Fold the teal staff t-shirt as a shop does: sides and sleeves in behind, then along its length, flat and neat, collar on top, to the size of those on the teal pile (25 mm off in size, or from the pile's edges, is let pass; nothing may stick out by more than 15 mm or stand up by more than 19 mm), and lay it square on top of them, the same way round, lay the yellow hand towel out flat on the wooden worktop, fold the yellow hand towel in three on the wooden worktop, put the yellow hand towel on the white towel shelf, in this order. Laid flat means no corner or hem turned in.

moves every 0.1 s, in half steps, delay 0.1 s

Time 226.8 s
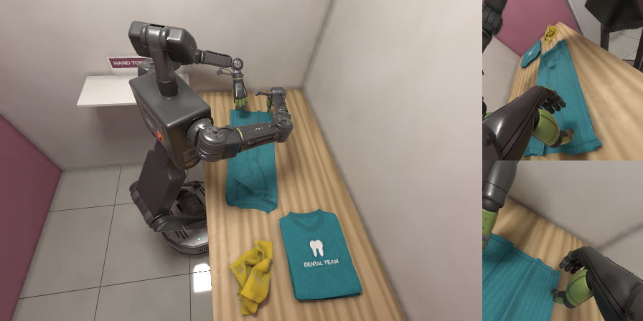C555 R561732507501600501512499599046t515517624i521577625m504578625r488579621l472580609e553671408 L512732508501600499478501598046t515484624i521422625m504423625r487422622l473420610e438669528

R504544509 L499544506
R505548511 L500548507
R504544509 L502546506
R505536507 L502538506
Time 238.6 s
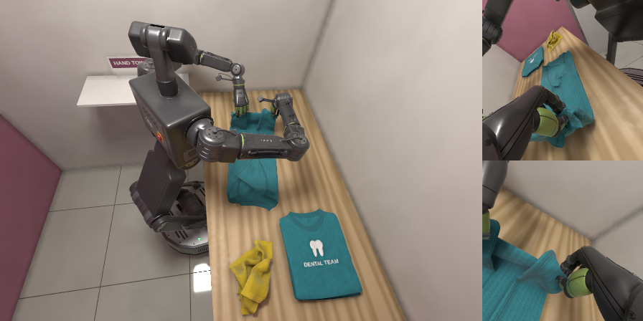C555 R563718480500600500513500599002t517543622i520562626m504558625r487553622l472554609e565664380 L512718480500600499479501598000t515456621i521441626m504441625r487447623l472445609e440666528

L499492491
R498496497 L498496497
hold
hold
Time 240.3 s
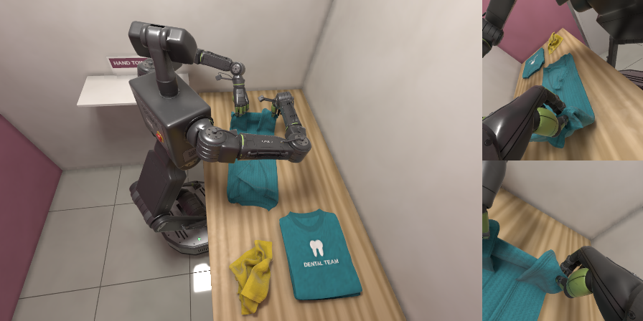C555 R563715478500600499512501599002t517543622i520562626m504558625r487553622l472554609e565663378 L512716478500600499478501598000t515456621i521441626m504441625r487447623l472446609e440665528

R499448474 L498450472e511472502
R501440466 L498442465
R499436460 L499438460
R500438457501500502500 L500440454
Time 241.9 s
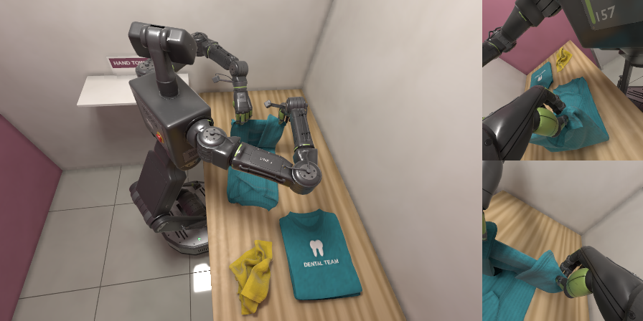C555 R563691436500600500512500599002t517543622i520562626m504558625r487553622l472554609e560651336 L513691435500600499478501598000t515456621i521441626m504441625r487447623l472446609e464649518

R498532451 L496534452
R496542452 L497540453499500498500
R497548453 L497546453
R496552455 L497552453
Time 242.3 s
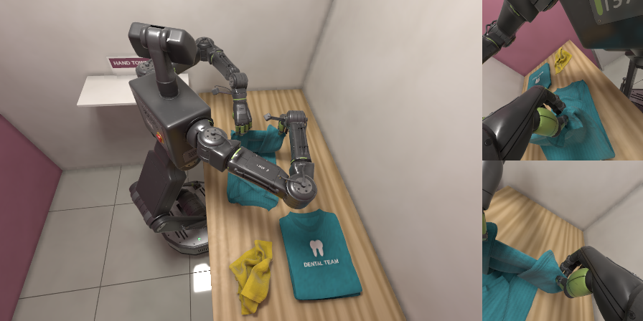C555 R563699425500600500512500599002t517543622i520562626m504558625r487553622l472554609e554653325 L513700424500600499478501598000t515456621i521441626m504441625r487447623l472446609e471653513

R496552455 L497554456
R496552455501500502500 L497554456
R497552453 L497550456
R497548453 L497546453
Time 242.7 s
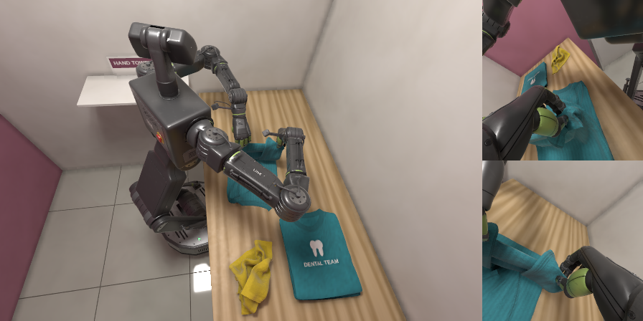C555 R563713414499600501512499599002t517543622i520562626m504558625r487553622l472554609e548653317 L512713413500600499478501598000t515456621i521441626m504441625r487447623l472446609e477660506

R497544453 L497544453
R497542453 L497542453
R497542453 L497542453
R497540453 L497542453e515548458
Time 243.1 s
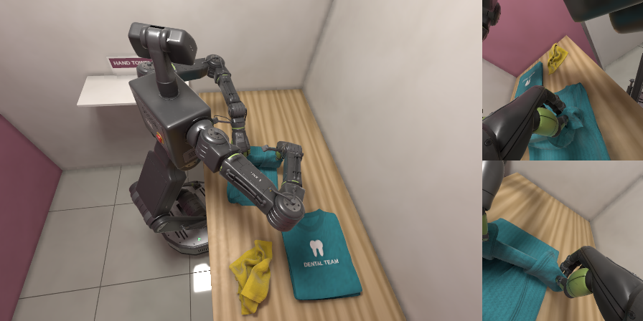C555 R563722405499600501512499599002t517543622i520562626m504558625r487553622l472554609e542652311 L513722404500600499478501598000t515456621i521441626m504441625r487447623l472446609e482666498

R496542452 L497542453e504572456
R497542453 L497542453e494586453
R497542453499502498500 L496542455e491582451
R496536459 L496538459e488568455
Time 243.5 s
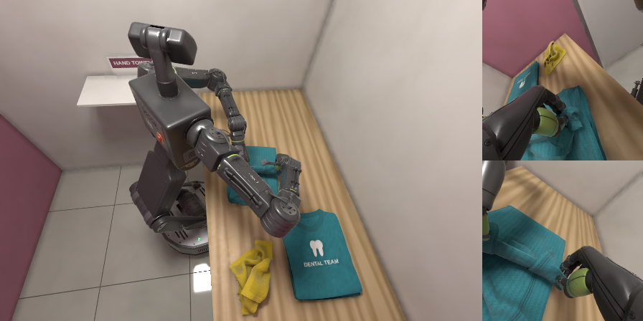C555 R563731394499600501512499599002t517543622i520562626m504558625r487553622l472554609e538650307 L512732393500600499478501598000t515456621i521441626m504441625r487447623l472446609e482683488

R498530465 L498530465499500498500e489554459
R498522475 L498522475e490540468
R496514483 L496516483e493528476
R497506492 L497506492e497514485
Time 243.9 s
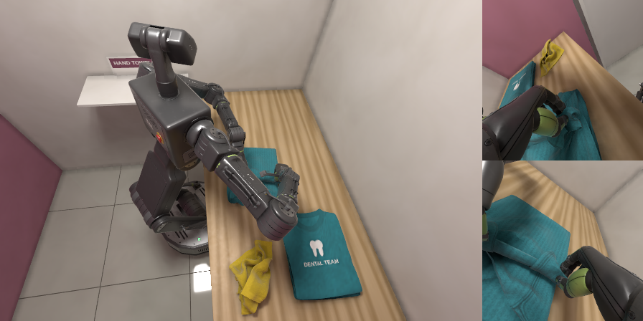C555 R563738387499600501513500599002t517543622i520562626m504558625r487553622l472554609e536649306 L512739386500600498478502598000t515456621i521441626m504441625r487447623l472446609e479693481

R498500497
hold
L497498499
hold
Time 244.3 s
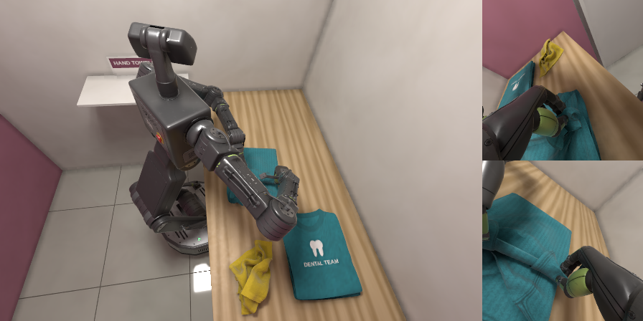C555 R563739386499600500513500599002t517543622i520562626m504558625r487553622l472554609e536649305 L512739386501600498478502598000t515456621i521441626m504441625r487447623l472446609e479693481

hold
R495498503
hold
R495496503 L497498502
hold
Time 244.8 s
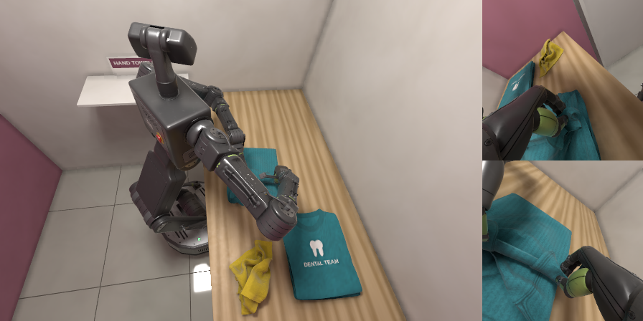C555 R563739387499600500513500599002t517543622i520562626m504558625r487553622l472554609e536649306 L512739386501600498478502598000t515456621i521441626m504441625r487447623l472446609e479693481

hold
L497498499
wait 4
Lm500513494
hold
Lt506466479
hold
hold
Li498525488
hold
hold
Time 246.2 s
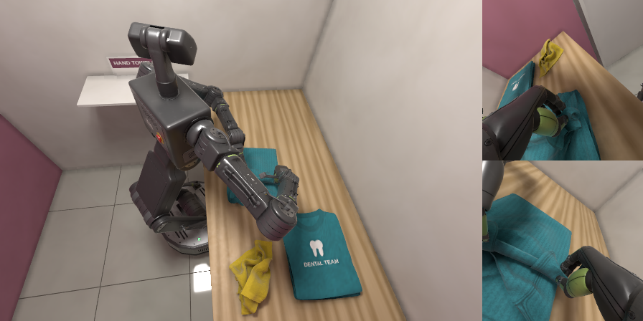C555 R563739387499600500513500599002t517543622i520562626m504558625r487553622l472554609e536649305 L512739386501600498478502598000t515456622i522441626m503441625r487447623l472446609e479693481

hold
Li496525489
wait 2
Lm501514494
Li497525488r501502499
R497500499 L497500499l501501500
R497502499 L496502498t506465479e496510491
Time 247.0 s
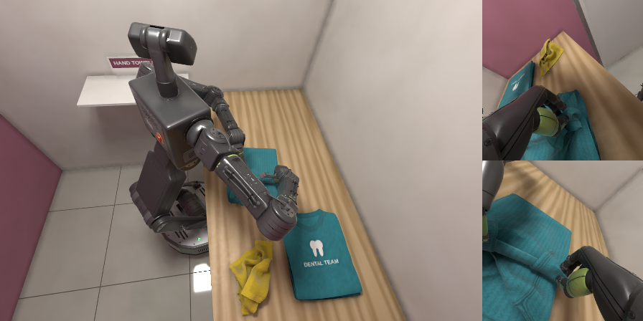C555 R563739387499600500513500599002t517543622i520562626m504558625r487553622l472554609e536649306 L512739386501600498478502598000t515456622i521441626m503442625r487447622l472446609e479693481

R496504498 L498504497i499526488e491518487
R497506495 L498508494e490520485
R497510492 L497510492t507465478e490522482
R496512491 L497512492r500502499e490522482
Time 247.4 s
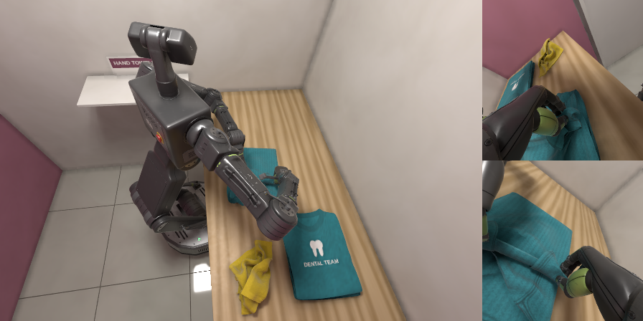C555 R563740386499600500513500599002t517543622i520562626m504558625r487553622l472554609e537649306 L512741385500600498478502598000t515456622i521441626m503442625r488447622l473447609e477697478

R496512491 L497514492e490520482
R498510494 L499512491e490520482
R498508497 L498508494e490518482
R497506495 L497506495e490516485
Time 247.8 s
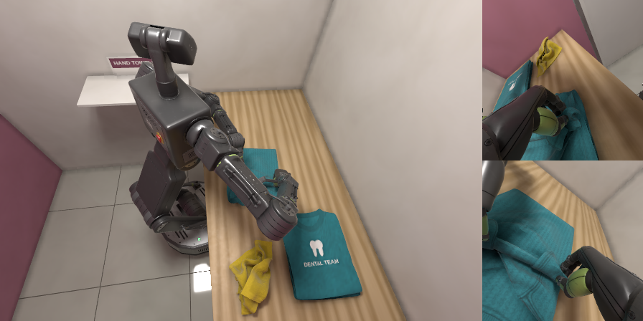C555 R563743384499600501513500599002t517543622i520562626m504558625r487553622l472554609e537650306 L512744383500600498478502598000t515456622i521441626m503442625r487448622l473447609e474702475

Rt503531482i500475489m501490495r500501500l500502500 L498504497t505468481i498524489m502512494r500501500l499499501e494512487
Rt500513494i500488495m500499498r500508500l499508501 L497502499t503487493i499510495m501502497r500492501l498491502e497506492
Rt498487502i502505499m500511500r500518500l499515501 Lt500513502i499492499m501489500r500482500l499481501e499502496
Rt498476502i503513499m500515500r501516500l500516500 Lt499525502i498485499m500485499r500477500l500480500
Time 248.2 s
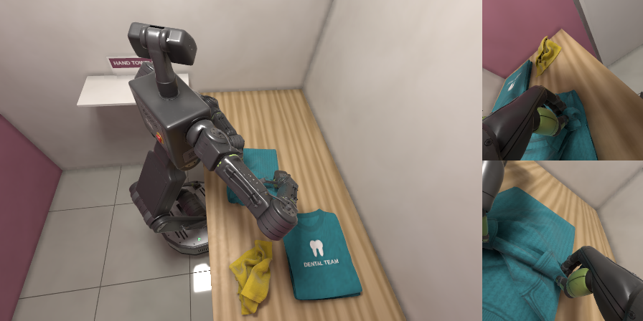C555 R562744383499600500513500599003t517543622i519562626m504560625r487557622l472559610e537650306 L512745382501600498478502598001t515456622i522441626m504440625r487444623l471442610e473704474

Rt498474502i502514500m500515500r501510499 Lt500528503i499483500m500485500r501484499l501488499
Rm500509500r500507499l501508499 Lt500519501i500489500m500492500r500493499l501492499
R497498502t500494500i500503500m500503500l501506499 Lt500506500i500497500
Rt501500500
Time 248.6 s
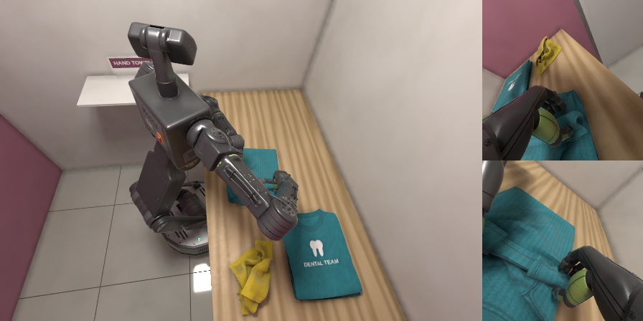C555 R563744383499600500513500599043t514518624i521575625m504575625r488572621l472574610e537650306 L512745382501600498478502598042t515482624i521425625m504425625r488425622l472425610e473704474

Rt501492500i500509500m500509500r500511500l500512500 Lt500508500i500492500m500492500r500491500l500490500
Rt500482500i500519500m500519500r500518501l500519498 Lt500519500i500480500m500481500r500482501l501483498
Rr500518500 Lr500482500
Rt500488500r500512500 Lr500488500
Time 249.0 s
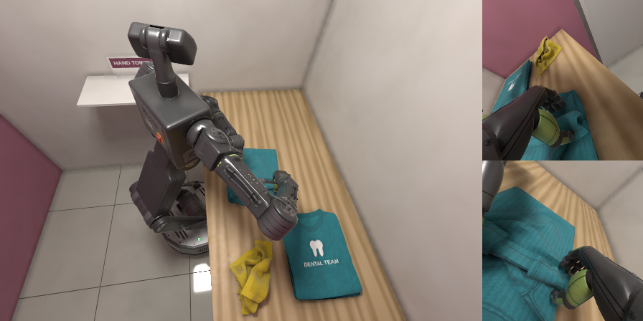C555 R563744383499600500513500599072t515504624i521591625m504591625r487590622l472593608e537650306 L512745382501600498478502598072t515496625i521409626m504410625r487410622l473409608e473704474

Rl500503499 Lr500495499l500497499
Ll499497499
hold
hold
hold
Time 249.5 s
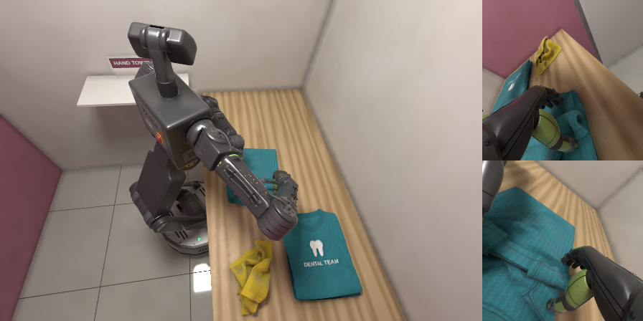C555 R563744383499600500513500599080t515499624i521594625m504594625r487595622l472596607e537650306 L512745382501600498478502598080t515501624i521406625m504406625r487405621l472404607e473704474

hold
R495496503498500501500t500491499i500509500m500510500r500509500l500507497 L498496501t500510499i500491499m500490500r500490500l500493496
R492494506496498501500t500489499m500512500r500512500l500508496 L502496503497502499500t500511499i500489499m500487500r501492500l500492496
R488490511494498502500l499508496 L503496505494502499500t500510499m500489500r500492500
R486490512492498503500i500504499 L505496507494502499500r500495500
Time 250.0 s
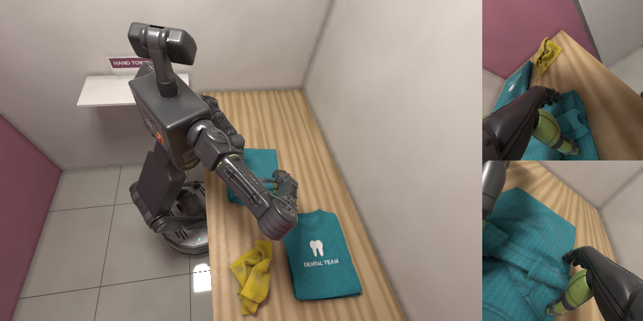C555 R561743384498600498512502599096t515489623i521603625m504605625r487606622l472603603e537650306 L513745383501600496479504598096t515511623i521395624m504395625r488397622l472398603e473704475

R486490512489498502500 L505494507492504498500
R488490511489498502500 L505494507491504497500r500498500
R487492509488498503500 L505494507491502497500
R487492506488498503500 L503496505492502498500
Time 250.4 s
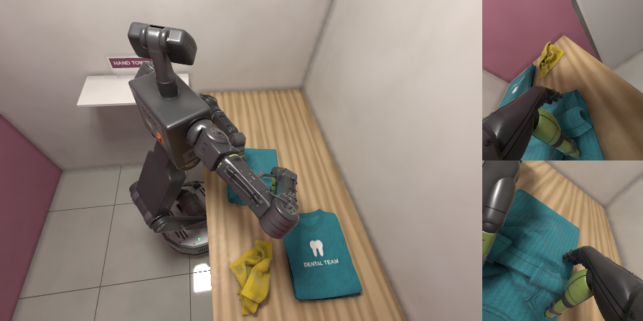C555 R559742386496599489511511599096t515488623i521605624m504606625r487607622l471605602e539651308 L514744384502599490481510598096t515512623i521394624m504394625r487393622l472396602e471704477

R490494507488500503500 L504498502490504500500
R493496505488500503500 L502498503490504500500
R495498503488498503500 L499498503491504497500
R495498503488498503500 L499498503491504497500
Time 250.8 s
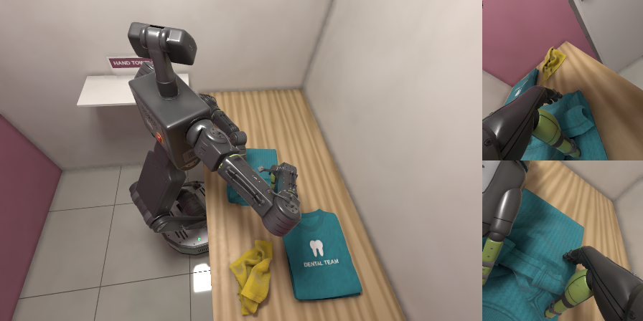C555 R558741386493598480509520597096t515488623i521605624m504606625r487607622l471605602e542653310 L515744384503598482484518597096t515512623i521394624m504394625r487393622l472396602e469705478

R496500501 L500500500
R496504498497500499500 L499504498
R497506495 L495506496
R498506497 L496504498
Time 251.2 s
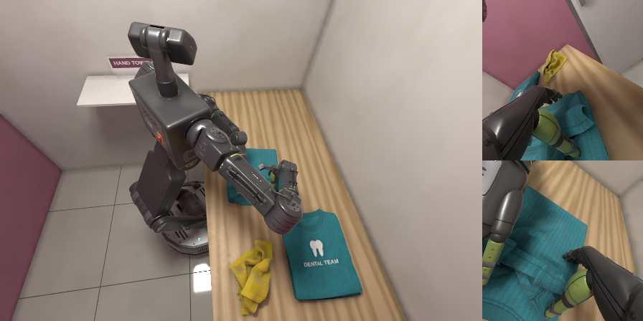C555 R558742386493597477509524597096t515488623i521605624m504606625r487607622l471605602e542654311 L516745384503598480485520597096t515512623i521394624m504394625r487393622l472396602e469706478

L497502499
hold
hold
hold
hold
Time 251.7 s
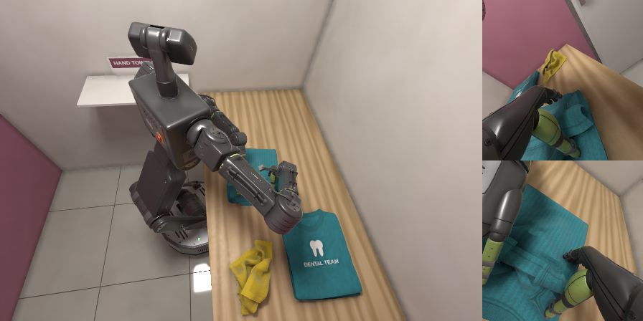C555 R558743386493597477509524597096t515488623i521605624m504606625r487607622l471605602e543654311 L516745384503598480485520597096t515512623i521394624m504394625r487393622l472396602e468706478

R497498499
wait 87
B499499500
hold
B499499500
B499498500
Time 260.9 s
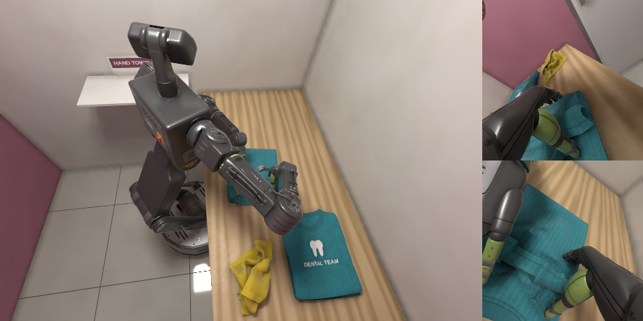C555 R558743385493597477509524597096t515488623i521605624m504606625r487607622l471605602e542654310 L515745383503598480485520597096t515512623i521394624m504394625r487393622l472396602e468706478

B498498500
B498498500
B498497500
B498497500
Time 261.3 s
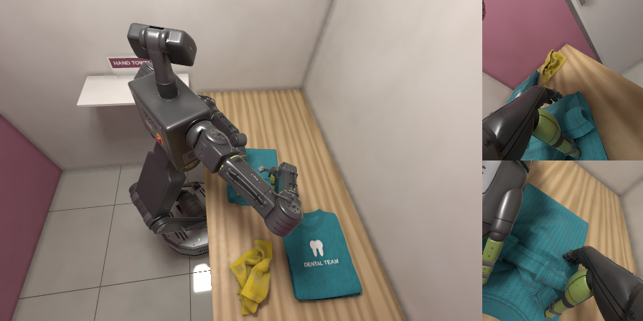C555 R558743384493597477509524597096t515488623i521605624m504606625r487607622l471605602e543654309 L515745382503598480485520597096t515512623i521394624m504394625r487393622l472396602e468706476

B497497500
B497497500
B497496500
B497496500
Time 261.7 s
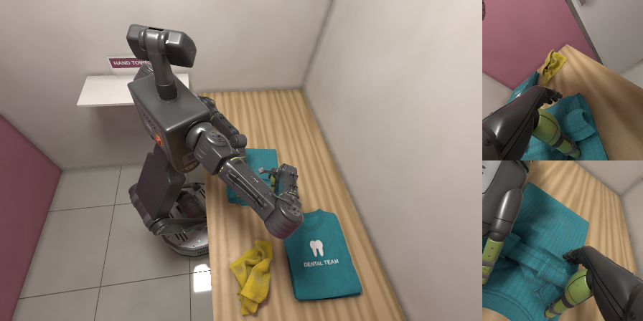C555 R558743382493597477509524597096t515488623i521606624m504606625r487607622l471605602e542654307 L515745380503598480485520597096t515512623i521394624m504394625r487393622l472396602e468706474

B497496500
B497496500
B497496500
B497496500
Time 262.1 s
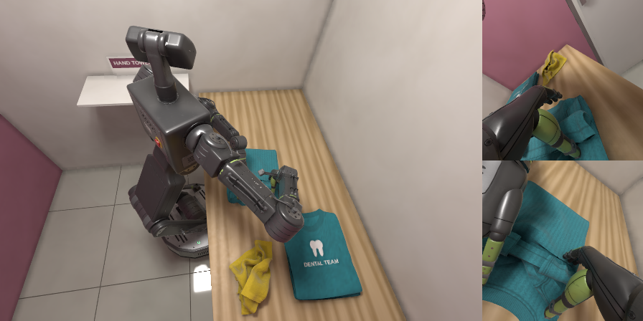C555 R558743380493597477509524597096t515488623i521606624m504606625r487607622l471605602e543654305 L516745378503598480485520597096t515512623i521394624m504394625r487393622l472396602e468706472

B497496500
B496496500
B496496500
B497496500
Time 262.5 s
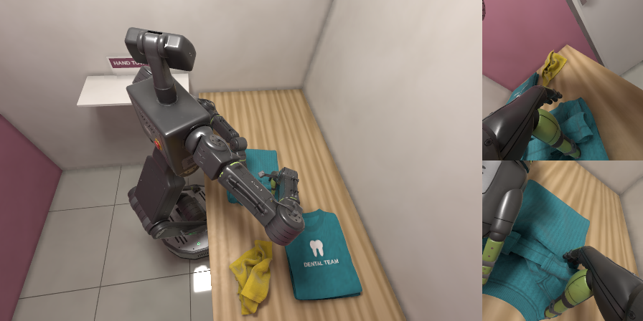C555 R558743378493597477509524597096t515488623i521606624m504606625r487607622l471605602e542654303 L515745375503598480485520597096t515513623i521394624m504394625r487393622l472396602e468706470

B497496500
B497496500
B497496500
B497496500
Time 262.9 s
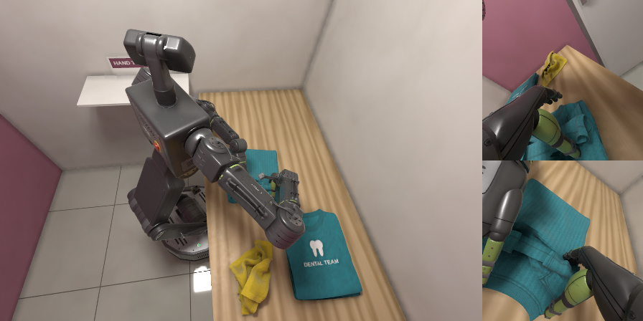C555 R558743375493597477509524597096t515488623i521606624m504606625r487607622l471605602e543654301 L516745373503598480485520597096t515513623i521394624m504394625r487393622l472396602e468706468

B497496500
B497497500
Lt500499500 B497497500
B497497500
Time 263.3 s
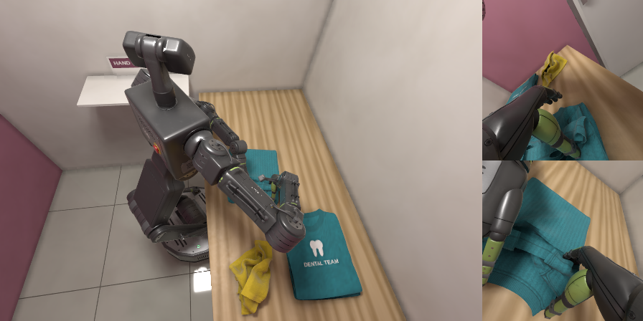C555 R558743373493597477509524597096t515488623i521606624m504606625r487607622l471605602e542654298 L515745371503598480485520597096t515513623i521394624m504394625r487393622l472396602e468706466

B498497500
B498497500
B498497500
B498498500
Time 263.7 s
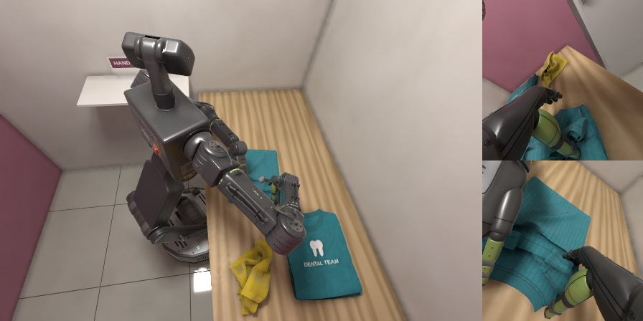C555 R558743371493597477509524597096t515488623i521606624m504606625r487607622l471605602e543654297 L516745369503598480485520597096t515513623i521394624m504394625r487393622l472396602e468706464

B498498500
hold
Lt501498500
B500499500
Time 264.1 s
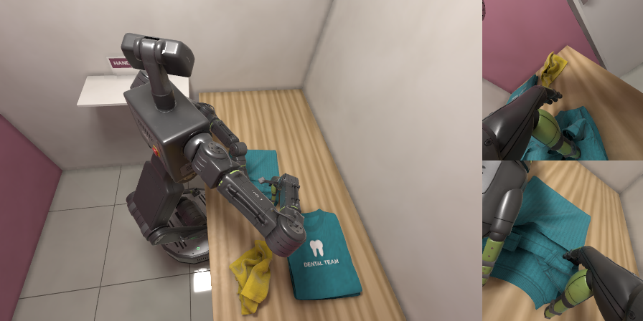C555 R558743371493597477509524597096t515488623i521606624m504606625r487607622l471605602e542654296 L515745369503598480485520597096t515513623i521394624m504394625r487393622l472396602e468706463

hold
Lt501498501
Lt501497501 B495494500
Lt501496501 B486483500
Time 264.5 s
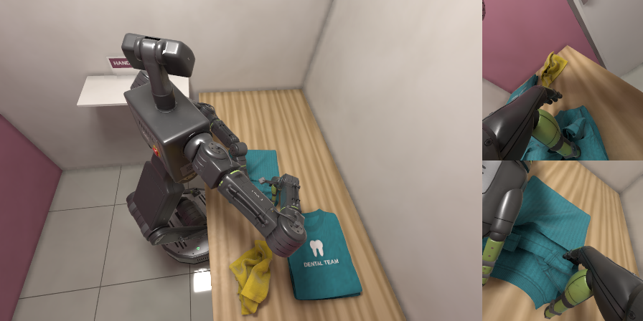C555 R558743370493597476509524597096t515488623i521606624m504606625r487607622l471605602e543654295 L516745368503598480485520597096t516511623i521394624m504394625r487393622l472396602e469706462

R497498495500500500500 L498498494500500500500 B477472500
Lt500498500 B473467500
B475470500
B484480500
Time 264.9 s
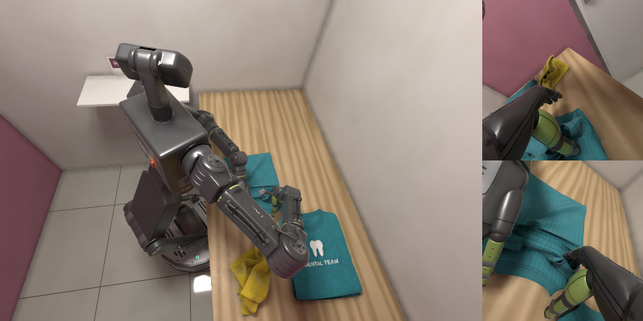C555 R558743352493597477509524597096t515488623i521606624m504606625r487607622l471605602e542653278 L515745349503598480485520597096t516508623i521394624m504394625r487393622l472396602e469706445

hold
hold
L500498517
Lt499503500
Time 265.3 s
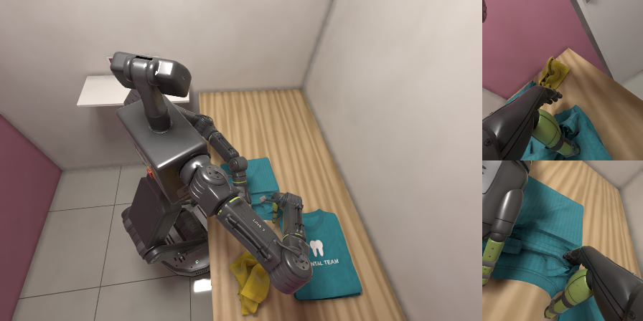C555 R558743353493597476509524597096t515488623i521606624m504606625r487607622l471605602e543654277 L516745350503598479485521597096t516508623i521394624m504394625r487393622l472396602e468706444

Lt499504500
hold
hold
hold
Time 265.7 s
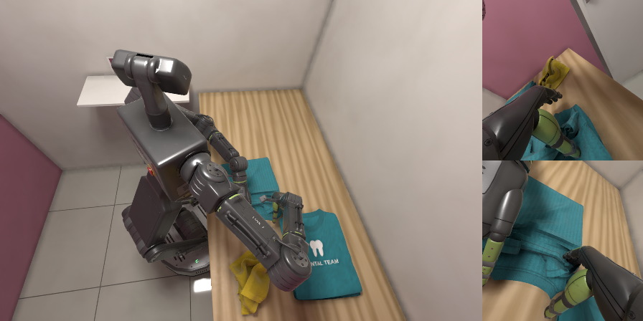C555 R558743350493597477509524597096t515488623i521606624m504606625r487607622l471605602e543654276 L516745348503598480485520597096t515513623i521394624m504394625r487393622l472396602e469706443

hold
hold
hold
hold
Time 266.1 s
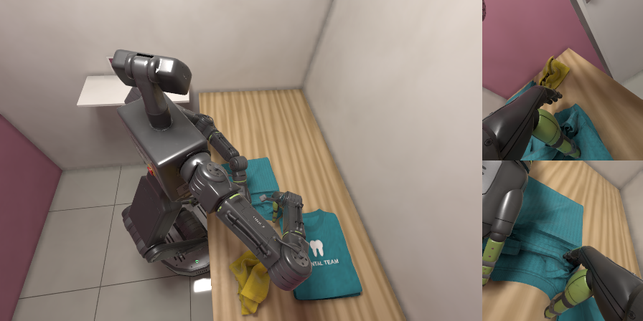C555 R558743351493597476509524597096t515488623i521606624m504606625r487607622l471605602e543654276 L516745349503598480485520597096t515512623i521394624m504394625r487393622l472396602e468706443

hold
R497498499
hold
hold
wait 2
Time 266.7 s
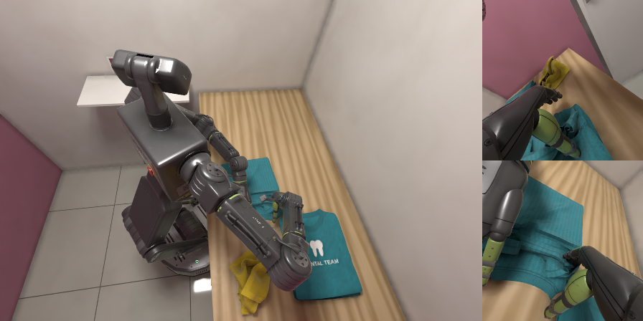C555 R558743351493597476509524597096t515488623i521606624m504606625r487607622l471605602e543654276 L516745349503598480485520597096t515512623i521394624m504394625r487393622l472396602e468706443

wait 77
R498490501 L498490501
R497482502 L497482502
R496472505 L496472505
R497464507 L496464508
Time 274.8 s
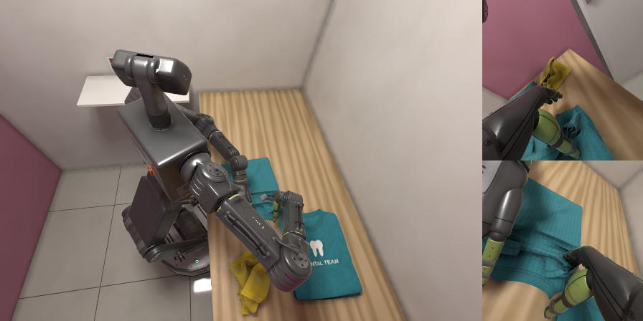C555 R558740351493597477509524597096t515488623i521606624m504606625r487607622l471605602e542653276 L516742349503598480485520597096t515512623i521394624m504394625r487393622l472396602e469705444

R498456508 L496458512
R498452511 L496454515
R501452516 L496452519e517470525
R505454521 L496454522e521458531
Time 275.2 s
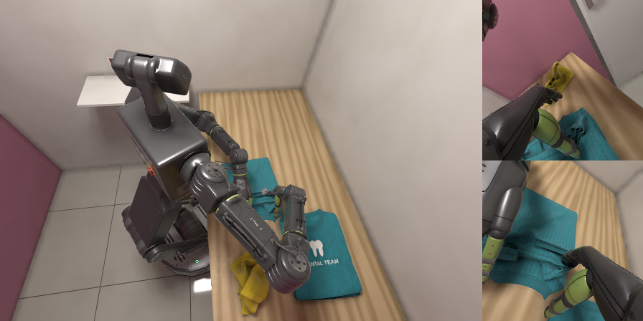C555 R558730354493597477509524597096t515488623i521606624m504606625r487607622l471605602e541651275 L515732353503598480485521597096t515512623i521394624m504394625r487393622l472396602e471701448

R511454527 L495456525e516464530
R512456528 L495458525
R514464527 L495462525
R512468525 L494468523
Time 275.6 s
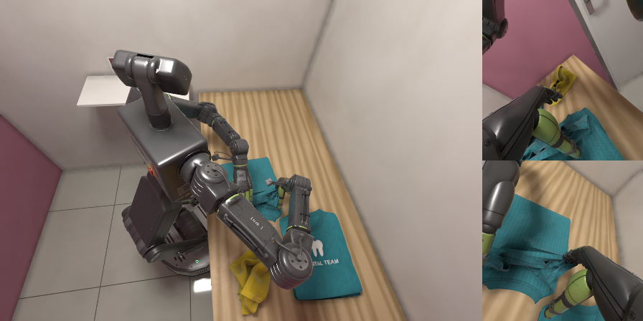C555 R561721360493597477509524597096t515488623i521606624m504606625r487607622l471605602e544652277 L515724358503598480485521597096t515512623i521394624m504394625r487393622l472396602e473695455

R509476520 L495478521
R506484515 L497484514
R503490508 L497490507
hold
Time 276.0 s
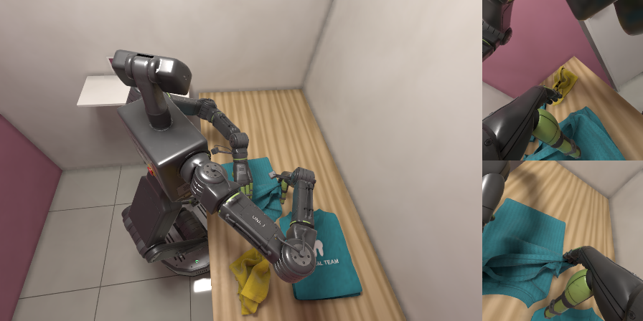C555 R563718363493597476509524597096t515488623i521606624m504606625r487607622l471605602e546653280 L515720361503598480485521597096t515512623i521394624m504394625r487393622l472396602e473693457

R497498499
hold
hold
hold
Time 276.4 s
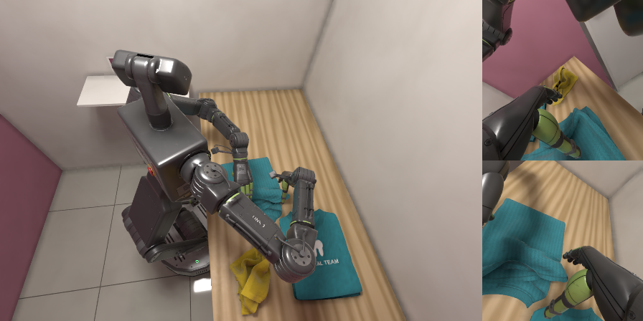C555 R563718363493597477509524597096t515488623i521606624m504606625r487607622l471605602e546653280 L515720361503598480485520597096t515512623i521394624m504394625r487393622l472396602e473693457

R497498499
hold
hold
R497498499
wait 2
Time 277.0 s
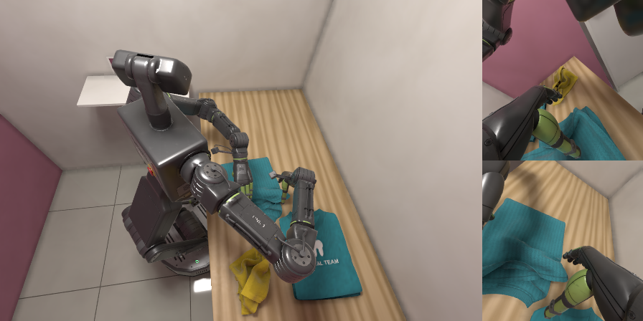C555 R563718363493597477509524597096t515488623i521606624m504606625r487607622l471605602e546653280 L515720361503598480485520597096t515512623i521394624m504394625r487393622l472396602e473693457

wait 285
L498498508500496500500
L500498517501490502500
L502498525503484501500
L504498531503478501500
R497498502 L505498540504472502500
